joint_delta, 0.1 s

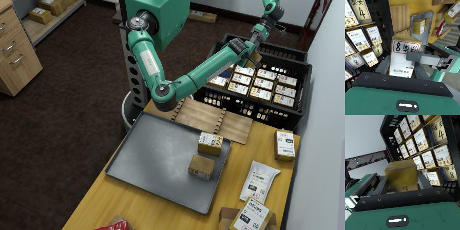R joints 81 43 -72 109 -82 59 -104, 585 -48 1025, 16 70 -70, -16 -68 -72, 73. L joints 107 33 -104 96 140 -54 33, 566 -9 1036, -18 -69 -71, -17 -68 71, 66. Torso joints 565. Base. Camera 771 -1138 1916, -30 53 -79, 87 49 0

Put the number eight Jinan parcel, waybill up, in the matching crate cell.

R500500500500501500499496 L500500500500500499500496 B500500500
